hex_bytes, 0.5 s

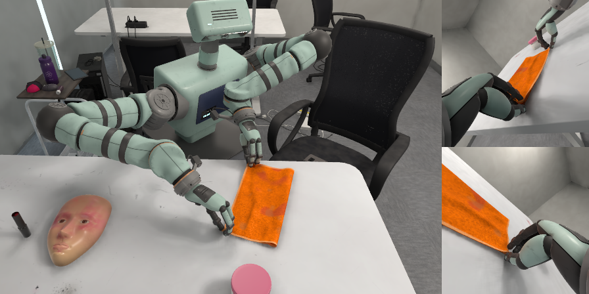R 4 588 475, 27 94 -21, 74 -34 -58, 6, tips 13 31 104, 18 50 106, 4 50 105. L 80 587 704, 1 92 -38, -45 35 82, 4, tips 13 -33 104, 19 -52 106, 4 -47 104. Camera 603, 0 61 80, 100 0 0

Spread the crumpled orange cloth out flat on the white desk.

7CB77C7F795E8C1849B6D8047C27FB7FF7F480280080080079B8C07C567E6DE7FCCDE7F97F78077F98187FC7F87EF7FD
